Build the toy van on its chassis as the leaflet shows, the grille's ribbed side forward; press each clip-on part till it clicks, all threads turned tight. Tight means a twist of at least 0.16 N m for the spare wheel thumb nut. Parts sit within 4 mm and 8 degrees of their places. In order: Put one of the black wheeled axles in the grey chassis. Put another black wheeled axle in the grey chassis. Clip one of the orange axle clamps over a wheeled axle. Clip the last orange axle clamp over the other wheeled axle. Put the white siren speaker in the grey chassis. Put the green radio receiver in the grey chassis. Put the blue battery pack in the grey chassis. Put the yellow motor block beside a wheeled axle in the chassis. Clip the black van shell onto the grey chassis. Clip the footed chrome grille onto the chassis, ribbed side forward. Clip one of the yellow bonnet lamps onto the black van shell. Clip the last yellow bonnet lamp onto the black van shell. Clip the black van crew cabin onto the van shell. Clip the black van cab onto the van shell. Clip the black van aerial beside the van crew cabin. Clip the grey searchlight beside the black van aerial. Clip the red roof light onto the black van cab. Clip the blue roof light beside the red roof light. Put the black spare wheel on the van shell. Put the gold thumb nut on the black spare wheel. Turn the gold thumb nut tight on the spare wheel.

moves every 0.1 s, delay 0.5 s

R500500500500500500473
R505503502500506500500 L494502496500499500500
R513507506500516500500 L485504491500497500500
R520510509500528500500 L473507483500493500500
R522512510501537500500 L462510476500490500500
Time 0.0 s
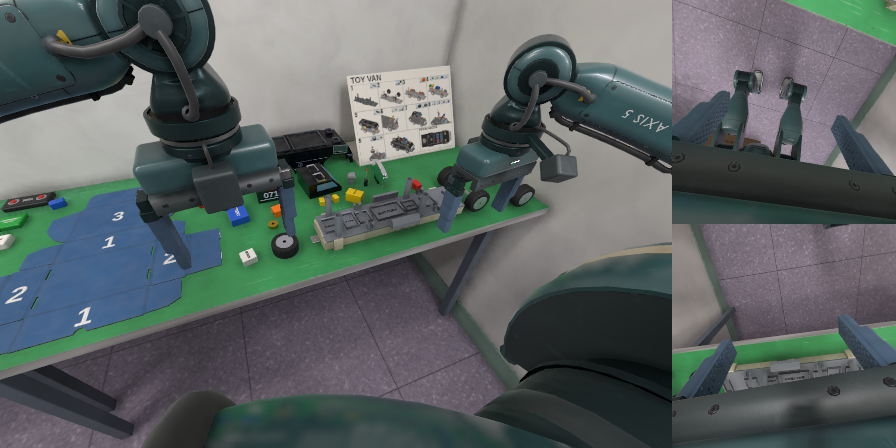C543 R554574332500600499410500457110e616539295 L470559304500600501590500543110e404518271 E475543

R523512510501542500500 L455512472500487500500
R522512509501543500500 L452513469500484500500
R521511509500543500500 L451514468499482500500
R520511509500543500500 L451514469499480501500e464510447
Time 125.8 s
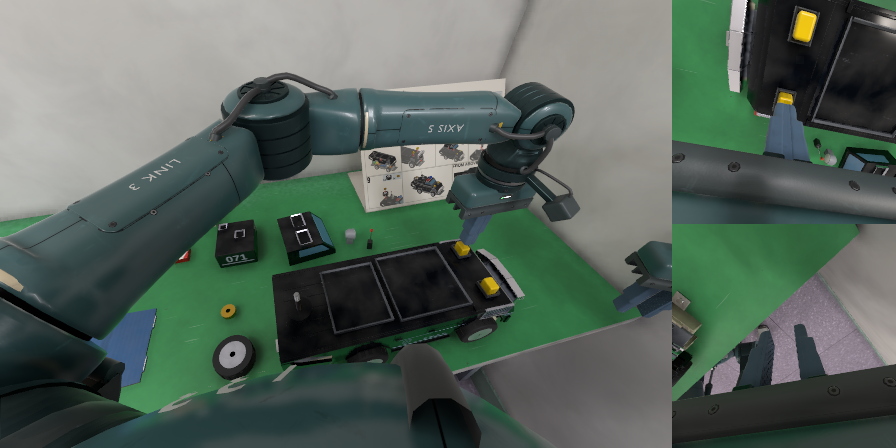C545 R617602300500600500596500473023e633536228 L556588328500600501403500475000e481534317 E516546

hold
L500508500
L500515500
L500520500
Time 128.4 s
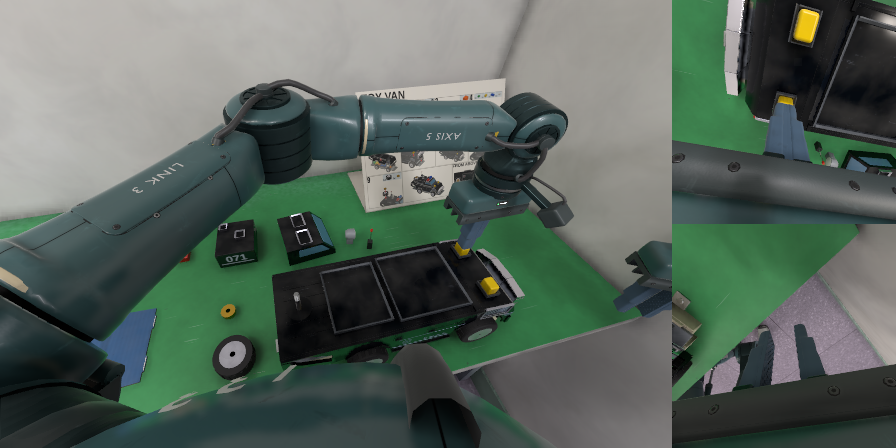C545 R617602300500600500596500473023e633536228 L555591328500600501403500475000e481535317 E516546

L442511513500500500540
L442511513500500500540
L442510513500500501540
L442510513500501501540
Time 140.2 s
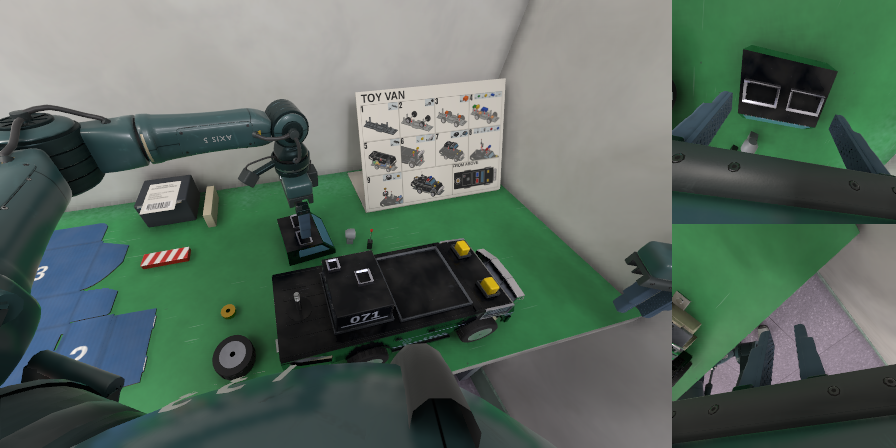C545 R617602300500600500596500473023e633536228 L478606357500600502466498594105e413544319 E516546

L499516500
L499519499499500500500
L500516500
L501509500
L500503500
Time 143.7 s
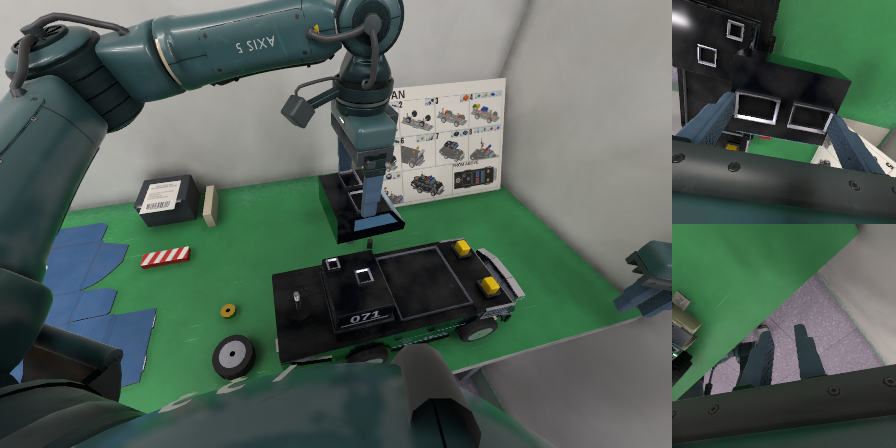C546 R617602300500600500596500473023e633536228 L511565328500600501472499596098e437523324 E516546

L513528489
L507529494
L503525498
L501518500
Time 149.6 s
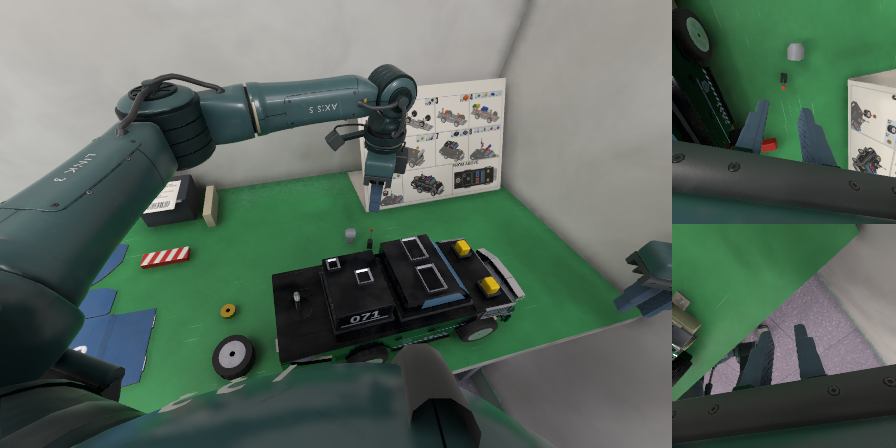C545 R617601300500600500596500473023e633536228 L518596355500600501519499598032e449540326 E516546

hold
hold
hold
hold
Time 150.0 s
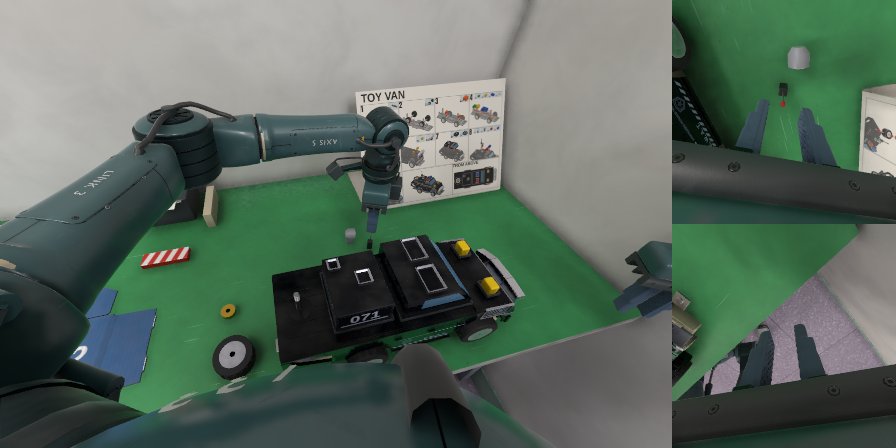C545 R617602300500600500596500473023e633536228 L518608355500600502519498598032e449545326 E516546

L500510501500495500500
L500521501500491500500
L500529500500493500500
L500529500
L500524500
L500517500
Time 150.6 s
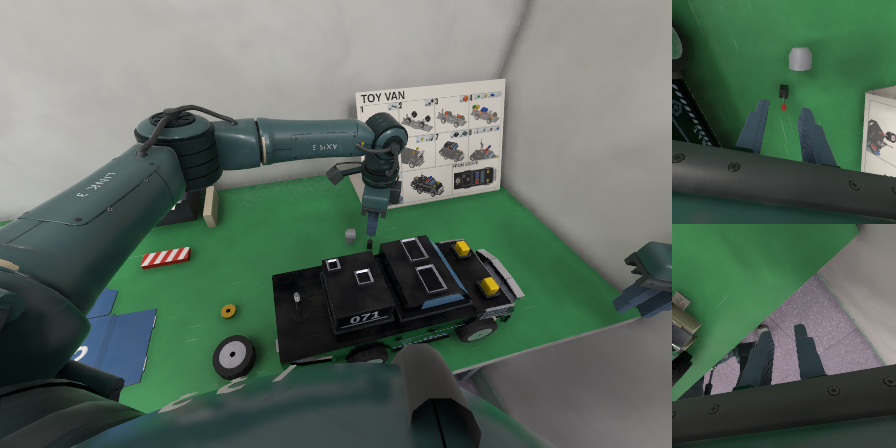C545 R617602300500600500596500473023e633536228 L518609355500600502519498598032e449546326 E516546

L501509500
hold
L500500500
L500500500500500500468
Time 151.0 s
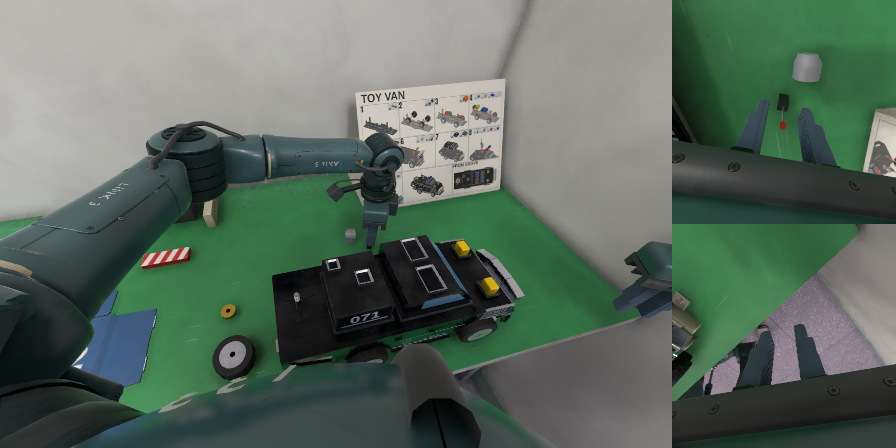C545 R617602300500600500596500473023e633536228 L518620355500600502510498599032e451552325 E516546

hold
L500500500
hold
hold
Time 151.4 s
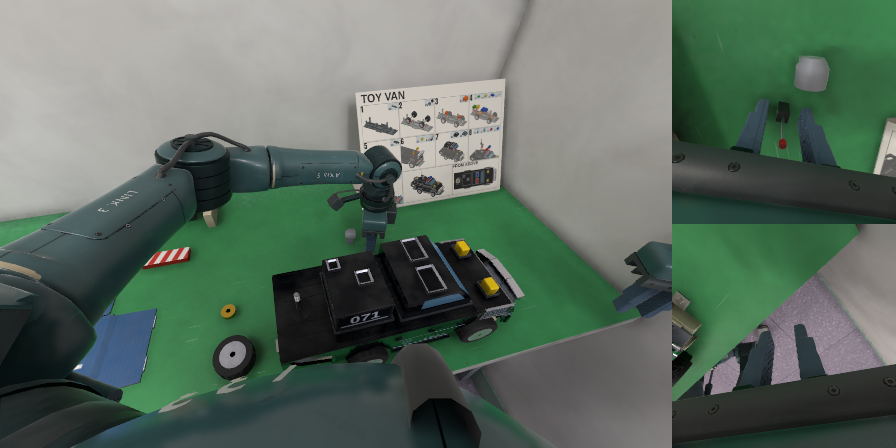C545 R617602300500600500596500473023e633536228 L519624355500600502511498599032e451553324 E516546

hold
hold
hold
L500489500
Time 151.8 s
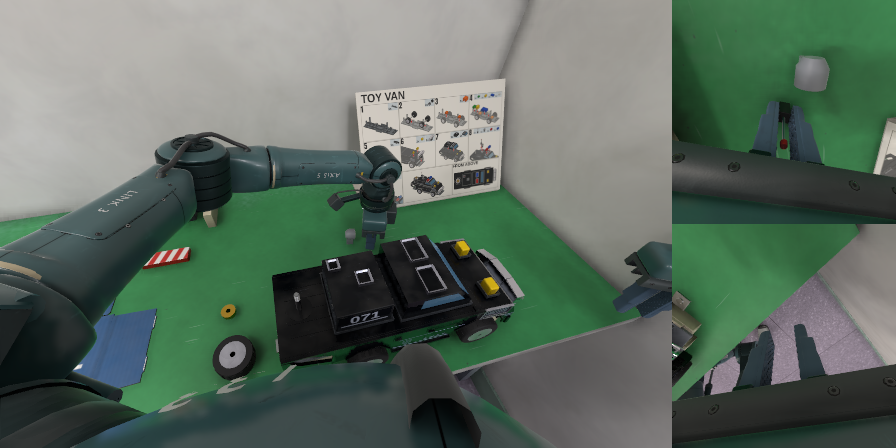C545 R617602300500600500596500473023e633536228 L519624355500600502511498599011e451553324 E516546

L499477499
L498462497
L496454492500500500500
L492450484500498500500
L488453475500495500500
L484457467499492500500
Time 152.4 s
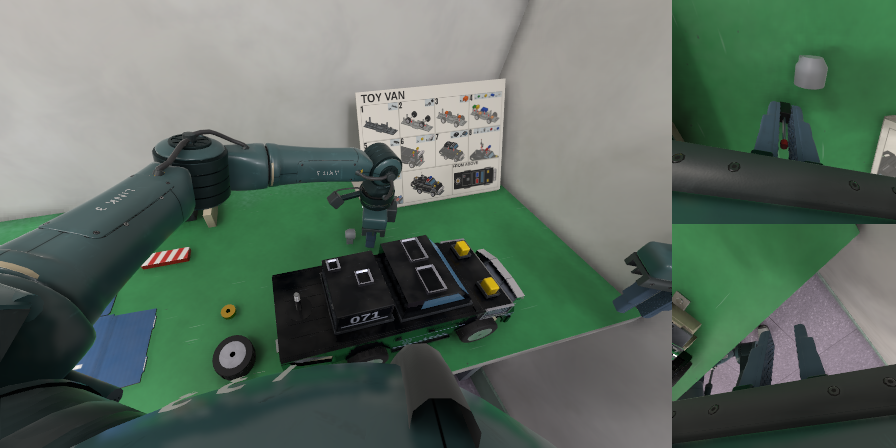C546 R617602300500600500596500473023e633536228 L518619355501600502511498599010e450551325 E516546

L481462462499490501500
L480465459499489501500
L479466458499488500500
L479466458499488500500
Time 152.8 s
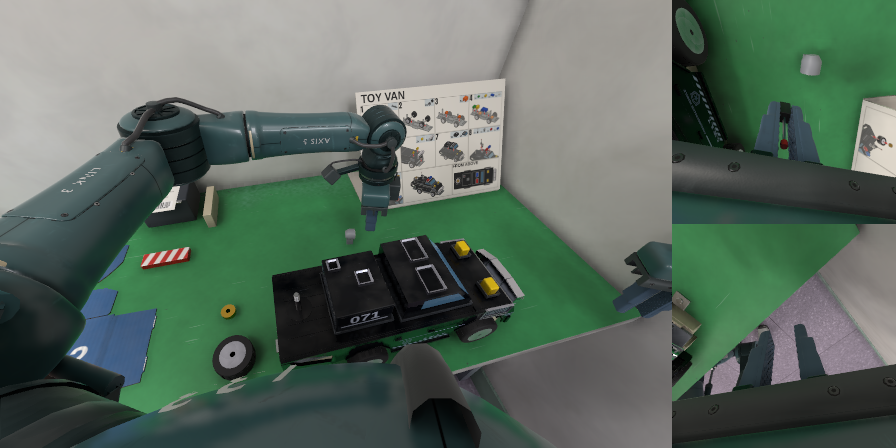C545 R617602300500600500596500473023e633536228 L515599348501600503507497600010e443541326 E516546

L480467458499489500500e481479494
L481471460499490501500e485480494
L483479464499492501500
L488498474499495500500
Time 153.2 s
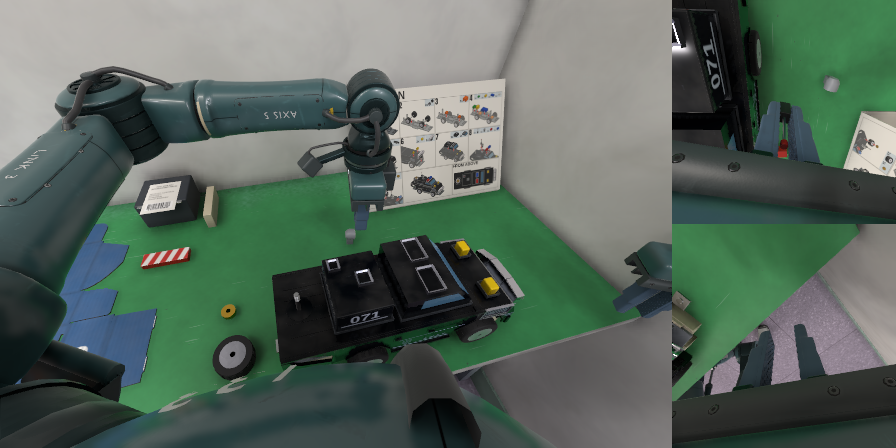C545 R617602300500600500596500473023e633536228 L507584332501600502492498600010e432534325 E516546

L493516484
L497521492499499500500
L499517498
L500509500
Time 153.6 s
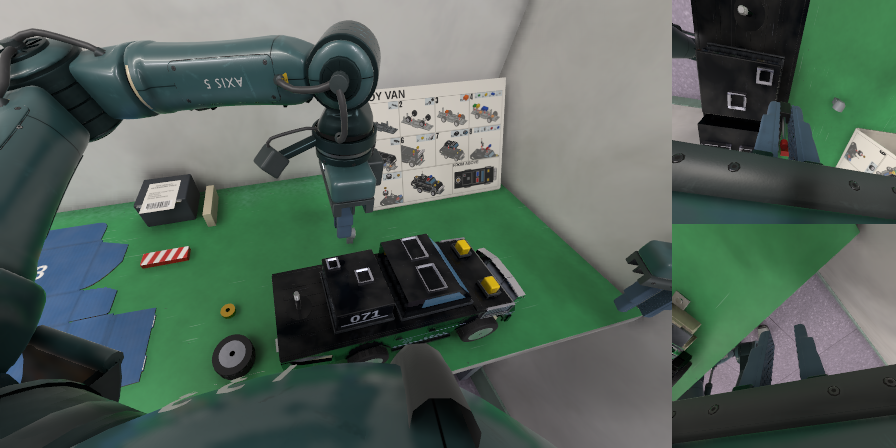C545 R617601300500600500596500473023e633536228 L500571315501600502478498597010e425525323 E516546

hold
hold
hold
L501503500
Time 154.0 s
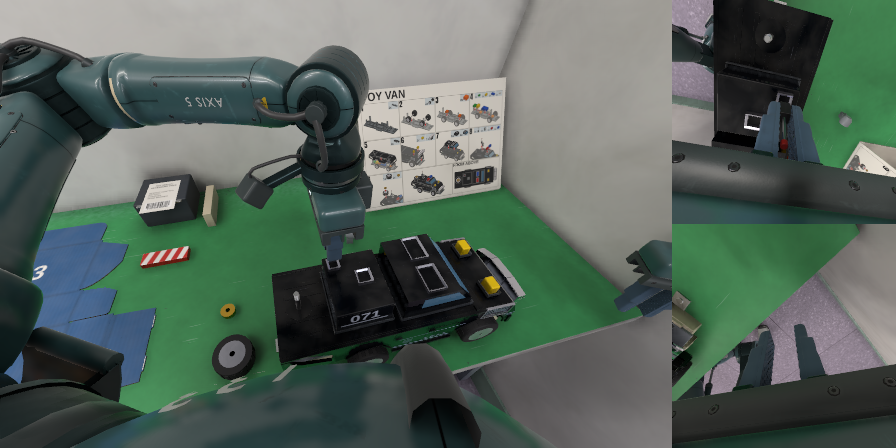C545 R617601300500600500596500473023e633536228 L498578310501600501475499597010e423529322 E516546

L501505500
L501508500
L500508500
L500506500
hold
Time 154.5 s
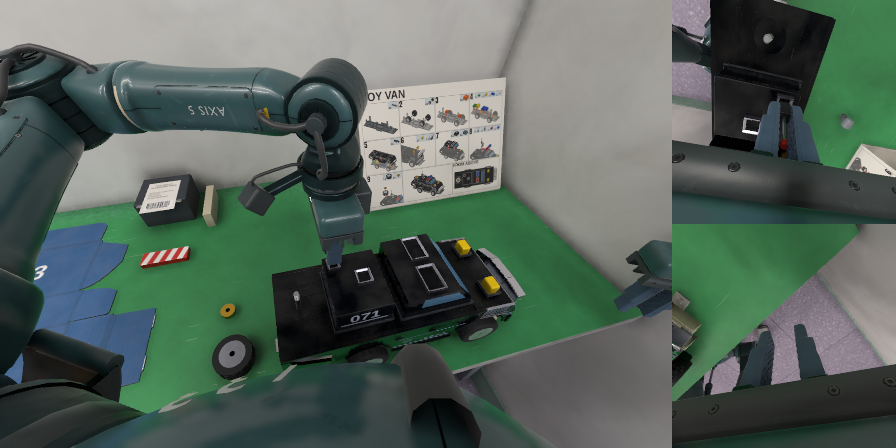C545 R617601300500600500596500473023e633536228 L498579310501600501475499597010e423529323 E516546

hold
L500505500
L500510500
L500513500
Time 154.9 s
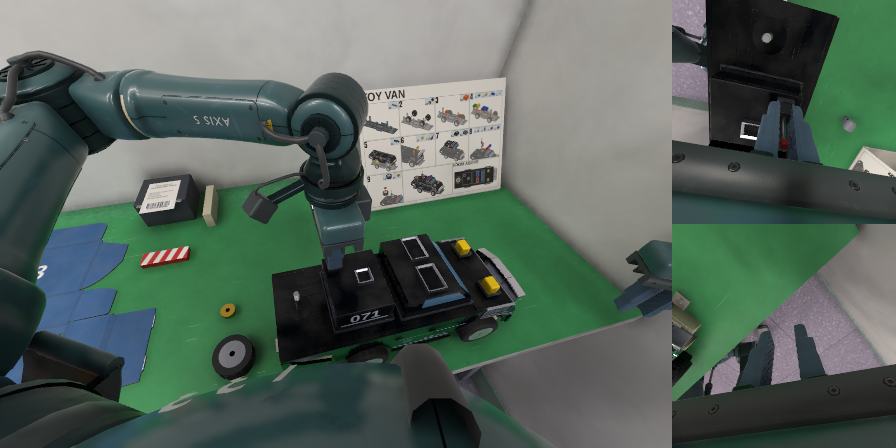C545 R617601300500600500596500473023e633536228 L498581310501600501475499597010e424531323 E516546

L500516500
hold
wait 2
L500511500
L500507500
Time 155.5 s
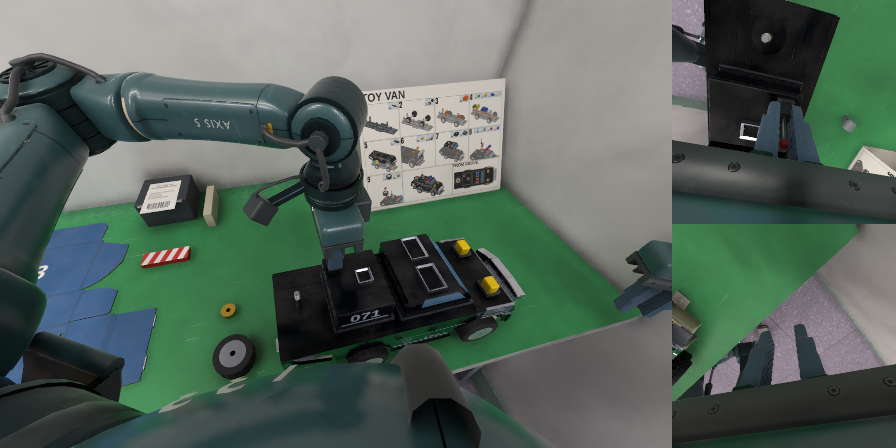C545 R617601300500600500596500473023e633536228 L498582311501600502475499597010e424531323 E516546

L500505500
L500502500
hold
L500502500500500500510
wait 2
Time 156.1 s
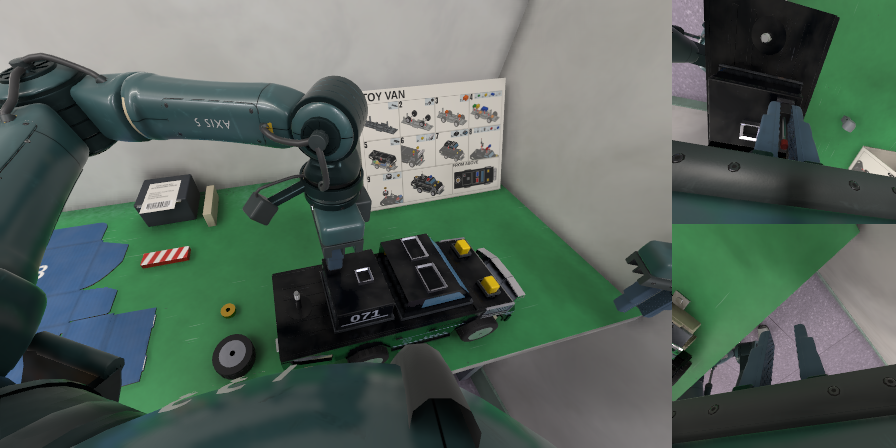C545 R617601300500600500596500473023e633536228 L498582311501600501475499597010e424531323 E516546

hold
L500498500
L500490500
L500479500
L500466500
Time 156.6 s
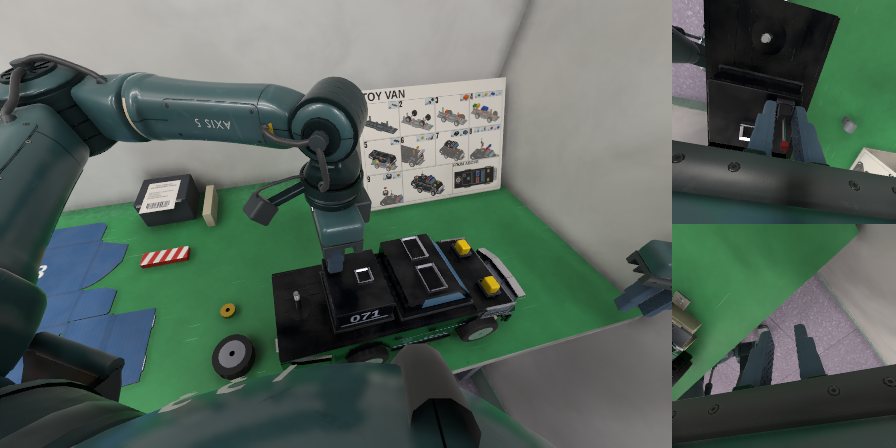C546 R617601300500600500596500473023e633536227 L498582310501600501475499597020e424531323 E516546

L500455501
L500448501
L501451503500499501521e504472496
L503478516500490501500
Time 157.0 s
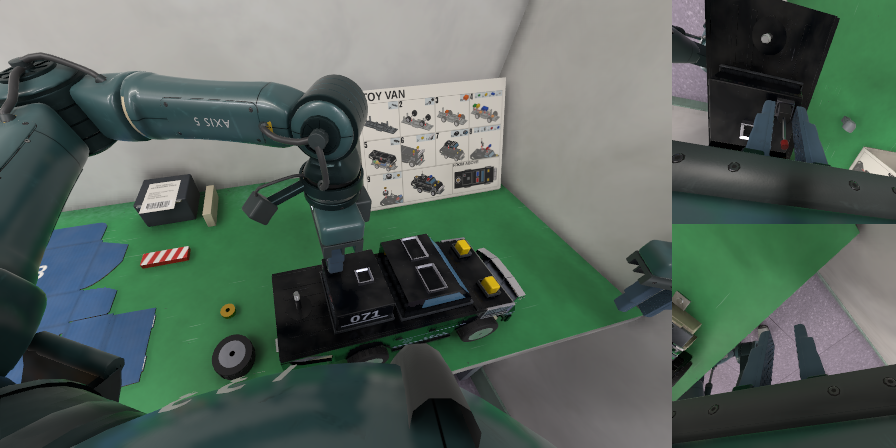C546 R617601300500600500596500473023e633536227 L498579310501600501475499597020e424529323 E516546

L506508532500480500500
L507530540500472500500
L508537540500467500500
L508540539500463499500
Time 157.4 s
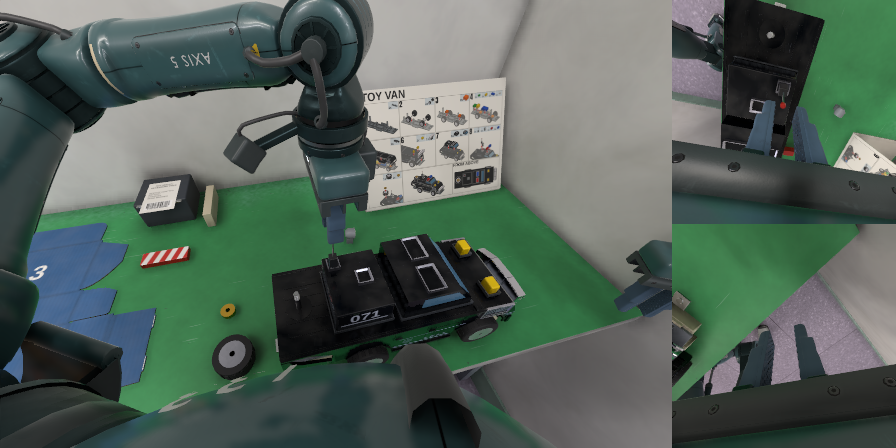C545 R617601300500600500596500473023e633536228 L498560311501600501475499597020e425519321 E516546

L508541539501461499500
L508541539501461500500
L509541539500462500500
L509540539500464500500
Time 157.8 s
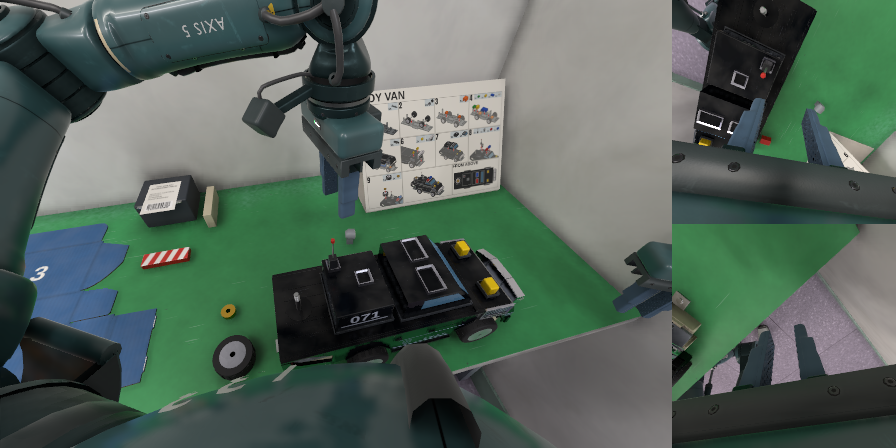C546 R617602300500600500596500473023e633536227 L500564324500600501446499584041e426523322 E516546

L508541539501467500500
L507542535501474500500
L506542529501481499500
L504540517501489499500
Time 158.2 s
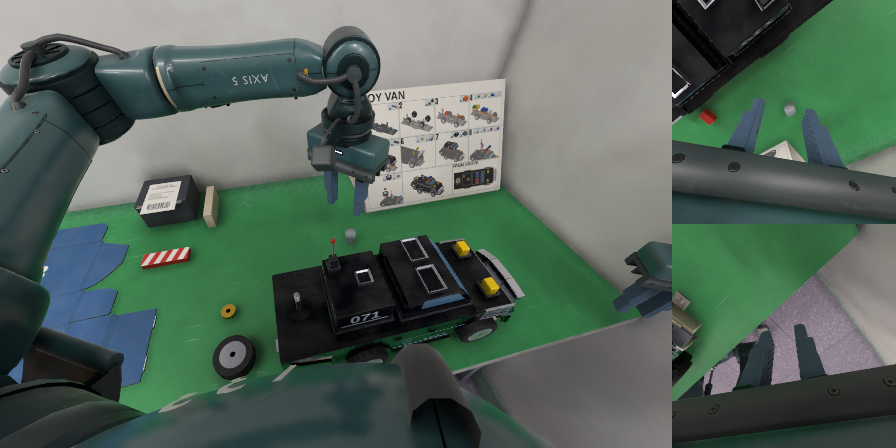C545 R617602300500600500596500473023e633536228 L503581340500600501410500543041e431531324 E516546

L502535507
L501526502
L500518500
L500509500
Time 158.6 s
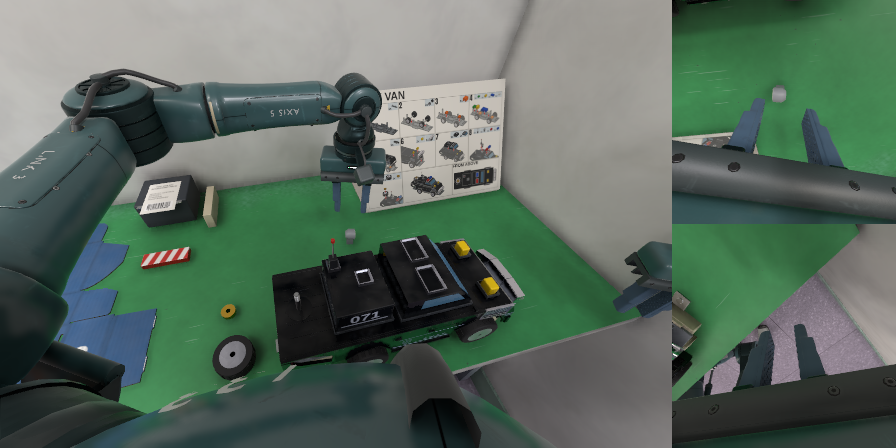C545 R617602300500600500596500473023e633536228 L506598356500600501400500501041e438539326 E516546

hold
hold
L500506500
L499514499500499500500
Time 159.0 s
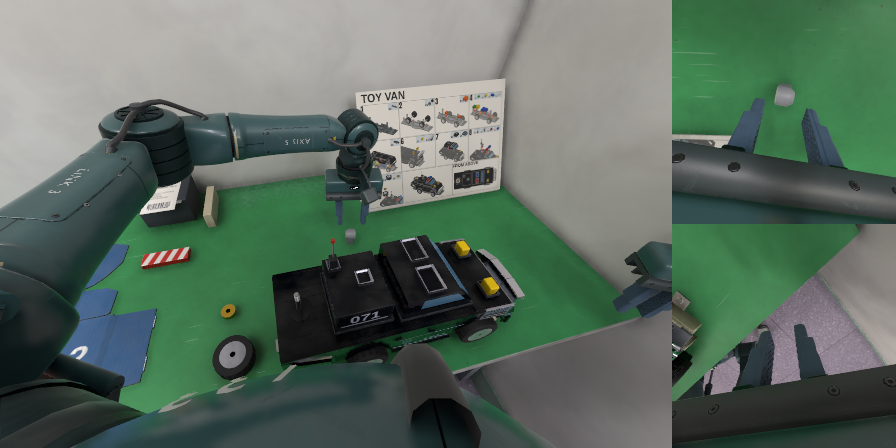C545 R617602300500600500596500473023e633536228 L507611359501600502400501495041e440545326 E516546

L499519499
L500519499
L500515500
L500511500
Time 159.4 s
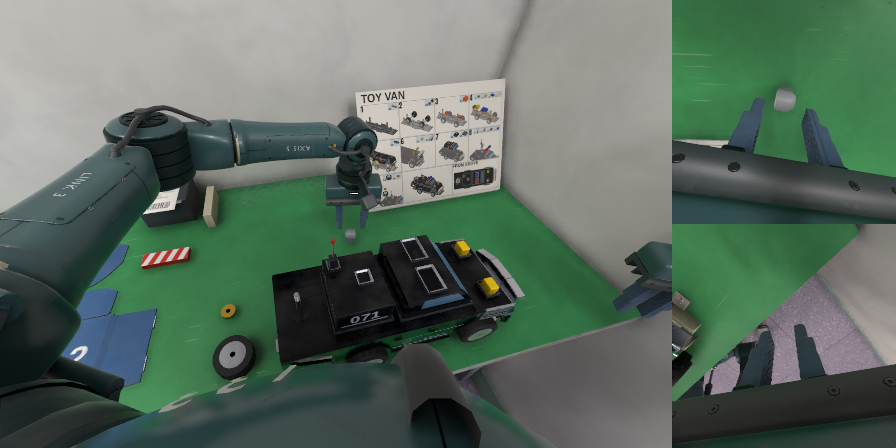C545 R617602300500600500596500473023e633536228 L507612359501600502400501495041e440546326 E516546

hold
hold
hold
L500500500500500500460
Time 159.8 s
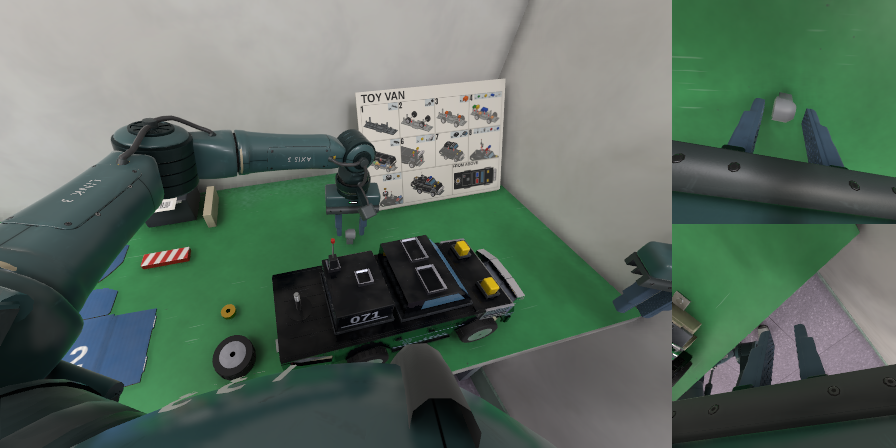C545 R617602300500600500596500473023e633536228 L507620359501600502400501494041e441549325 E516546

L500500500500500500460
L500500500500500500460
L500500500500500500467
hold
hold
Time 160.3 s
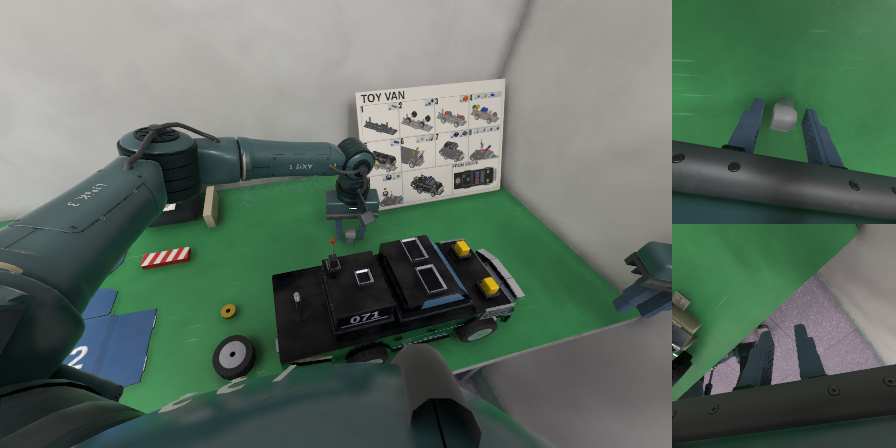C545 R617602300500600500596500473023e633536228 L507622359500600502400501494041e441550325 E516546

hold
hold
L500489500
L500476500
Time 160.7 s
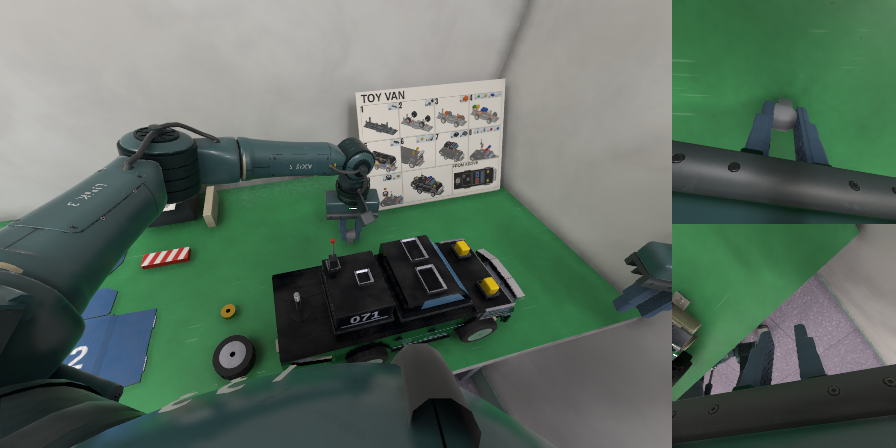C545 R617602300500600500596500473023e633536228 L507622359500600502400501494021e441550325 E516546

L500462500e497478503
L500452500
L499445499
L499443495
L500446485500499500500
L501452474500498500500
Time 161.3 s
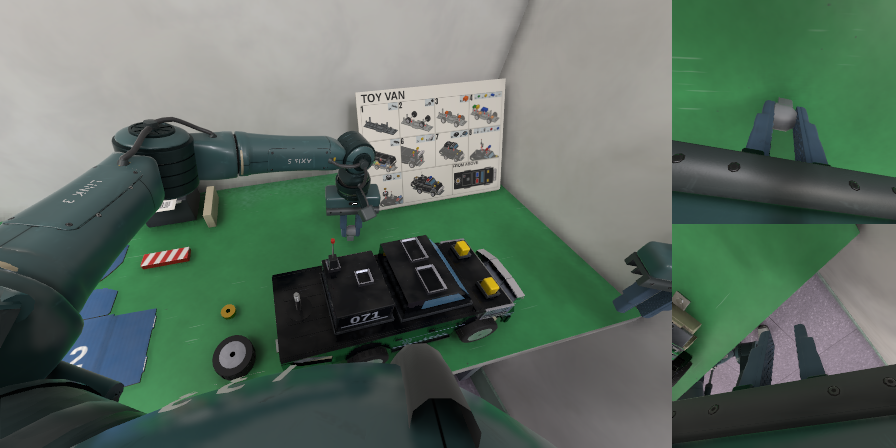C545 R617602300500600500596500473023e633536228 L507615359501600502400501494020e440545326 E516546

L501462461500496501500
L502471451499495501500
L502478447499494500500
L502480446499493500500
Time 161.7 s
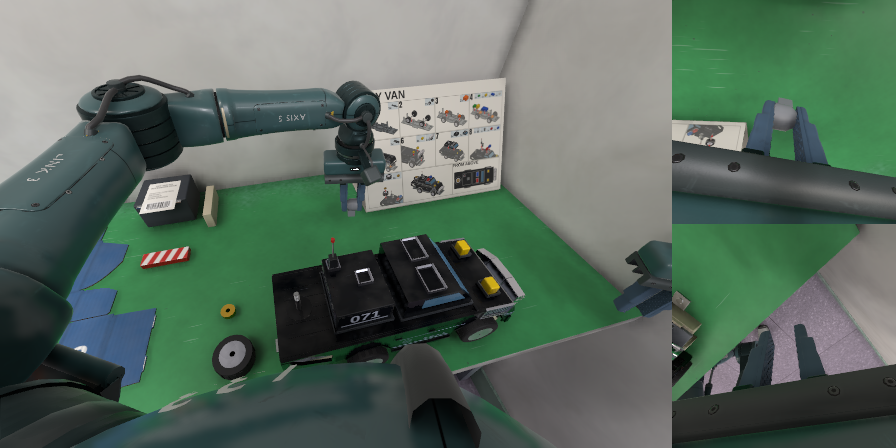C545 R617602300500600500596500473023e633536228 L507592357501600502400501494020e437533326 E516546

L502481445499493500500
L503482445499494500500
L503488449499495500500e506485498
L502495456499496500500
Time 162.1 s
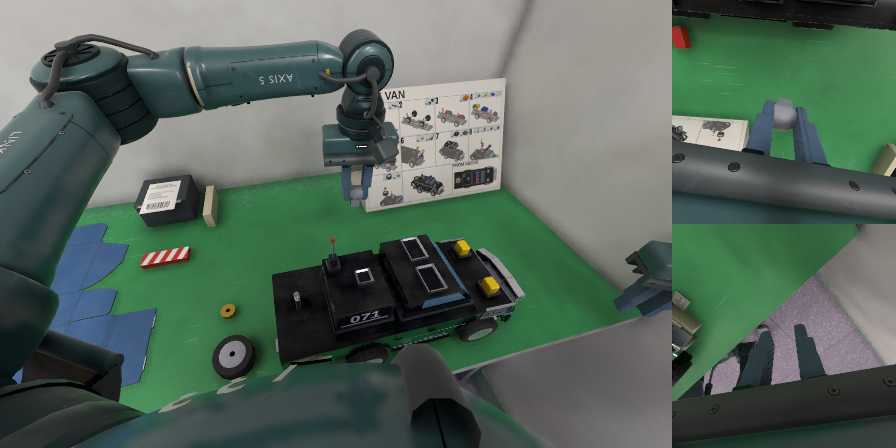C545 R617602300500600500596500473023e633536228 L507576340500600502401501488020e433526324 E516546

L502509469499497500500
L502521482
L501523492
L500517497
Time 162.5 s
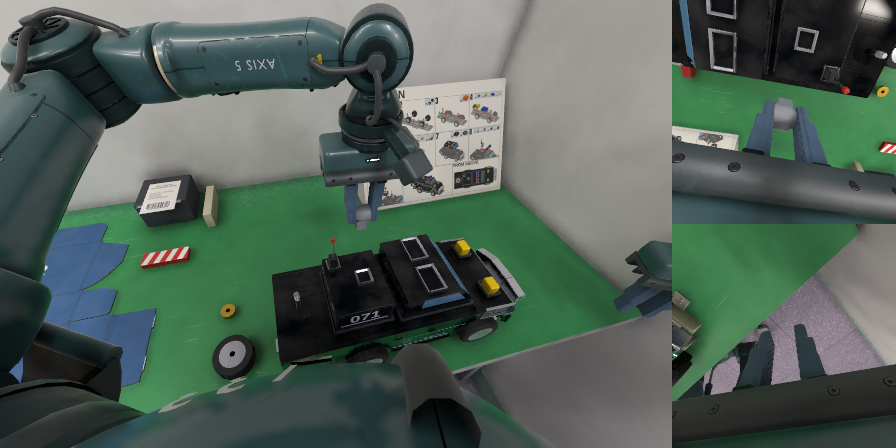C545 R617602300500600500596500473023e633536228 L509569317501600502402501479020e434520323 E516546

L500509500
hold
hold
L500500500
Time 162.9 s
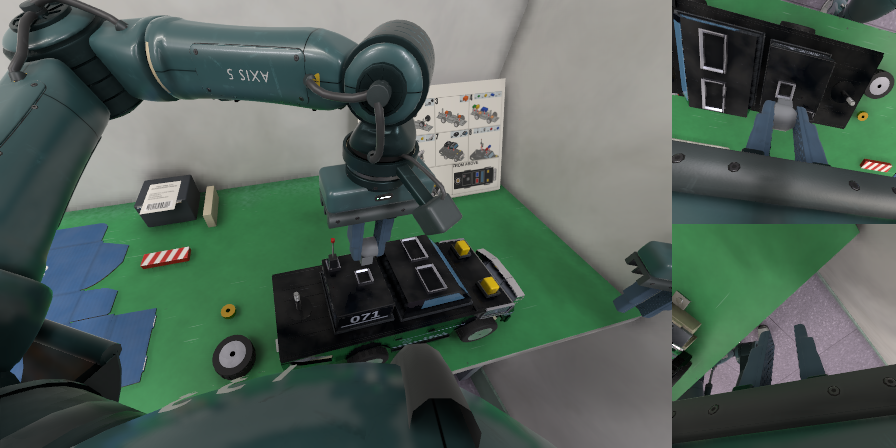C545 R617602300500600500596500473023e633536228 L509574305500600501403501475020e437522324 E516546

L500501500
L500503500
L500505500
L500507500
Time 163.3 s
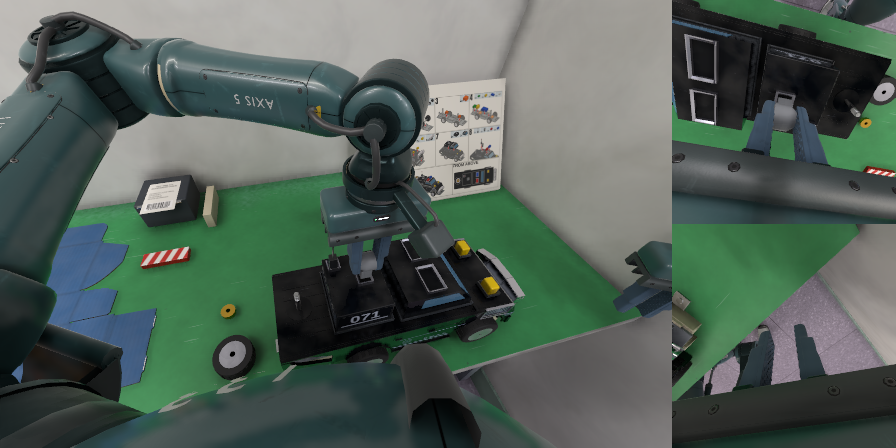C545 R617602300500600500596500473023e633536228 L509577305501600501403501475020e437523324 E516546

L500508500
L500506500
hold
hold
L500509500
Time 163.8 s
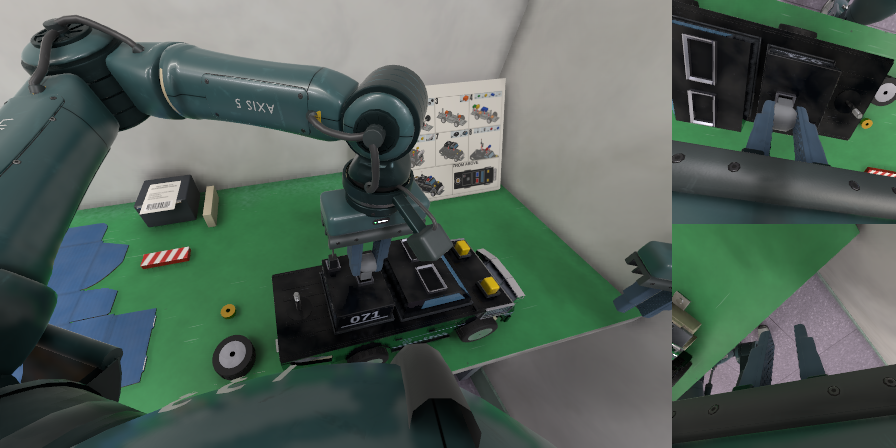C545 R617602300500600500596500473023e633536228 L509579305501600501403501475020e437524324 E516546

L500513500
L500515500
L500517500
hold
hold
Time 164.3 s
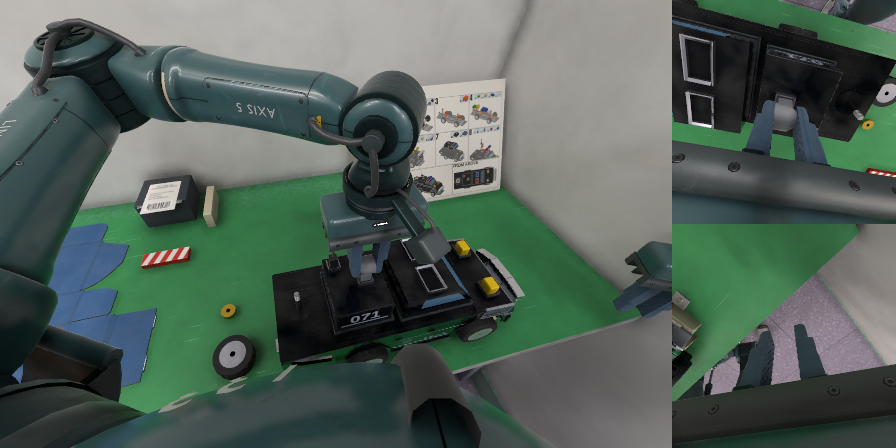C545 R617602300500600500596500473023e633536228 L509579305501600502403501475020e437524325 E516546

L500510500
L500507500
L500504500
L500502500500500500500
hold
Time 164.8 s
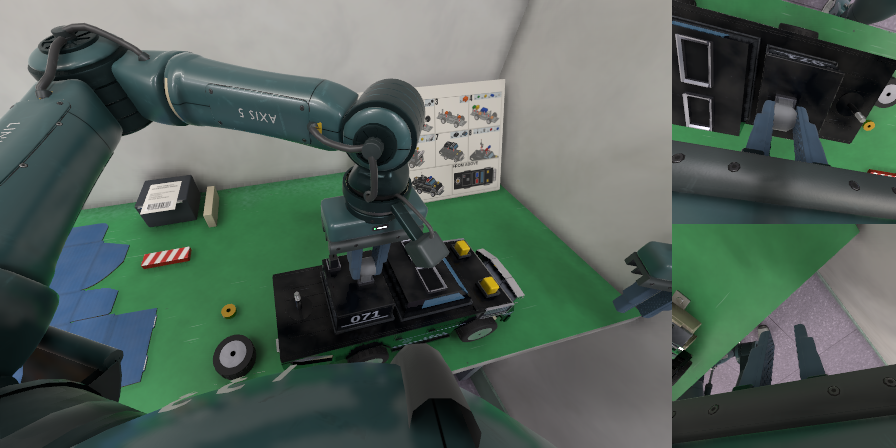C545 R617602300500600500596500473023e633536228 L509581306501600502403501475020e437525325 E516546

L501502500500500500510
hold
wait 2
R499500501500499500519 L499498500
R494501509499498500500 L499489500
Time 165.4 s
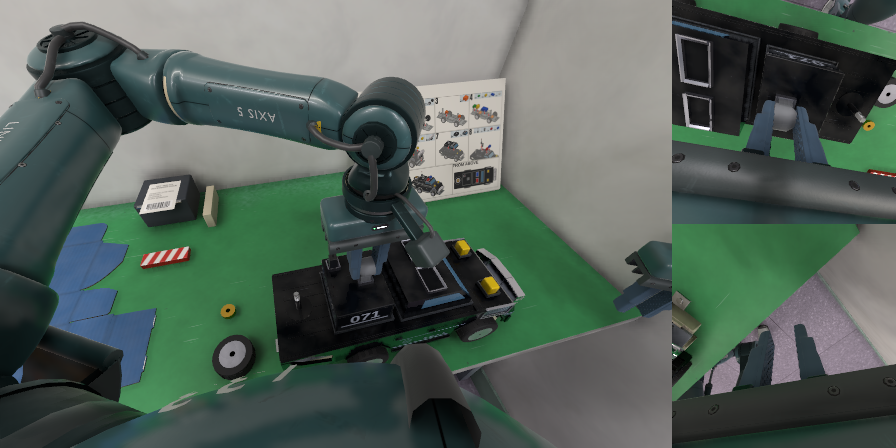C545 R617602300500600500596500473023e633536228 L509580305501600502403501475020e437525325 E516546

R488503520499497500500 L500477500
R481504533498494500500 L500463501
R475505542497491500500 L497453501
R472505547496488500500e479497558 L485455506500499500500
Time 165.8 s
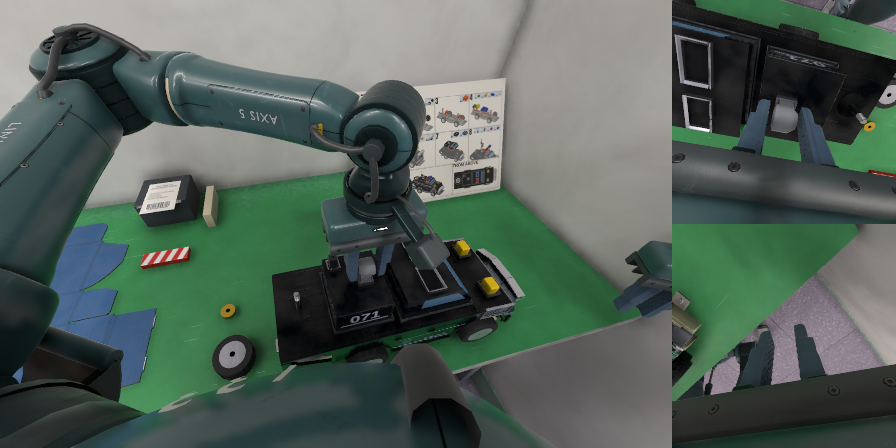C545 R617602300500600500596500473023e633536228 L510581305501600502403501475030e437525325 E516546

R471506549496487500500 L471466511500498501525
R470505550496486500500 L459490516500495501500
R469505549496486501500 L453512518500494500500e449511489
R466506546497488501500 L451526519499493500500
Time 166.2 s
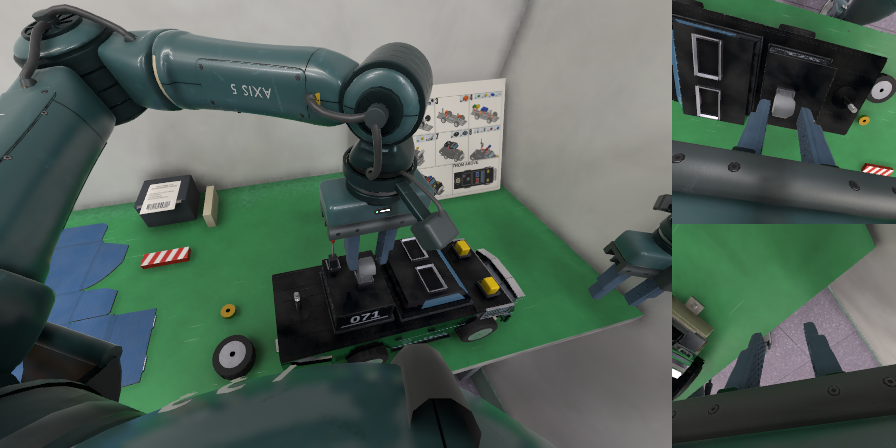C545 R611603310500600498598500480042e629536243 L509569305501600502403501475030e436518323 E516546

R461506541497489500500 L451528519499492500500
R453506530497489500500 L451528518500492500500
R447505520498490500500 L451527518500492500500
R445505508498490499500 L452527518500492501500
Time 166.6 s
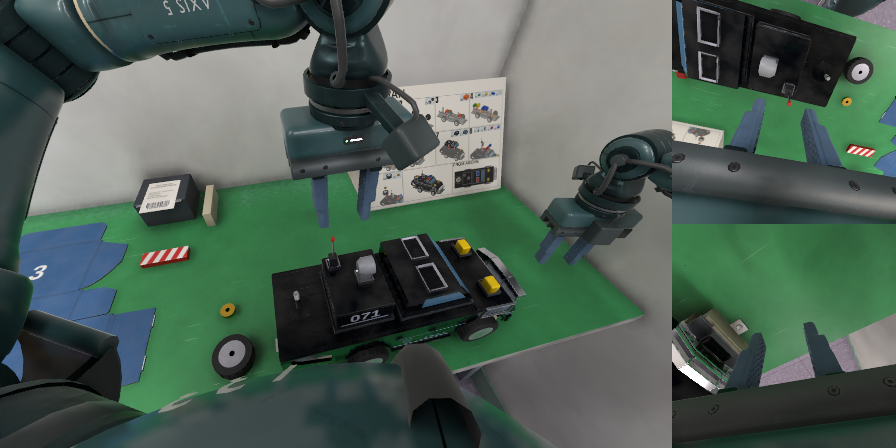C545 R598605331500600491600500500042e615536268 L496558310500600502404501470048e419517319 E516546

R447506502497490499500 L452527518500492501500
R458512499498493500500 L453527518500493500500
R470518499499496500500 L455525517500494500500
R485519499 L462523514500495501500
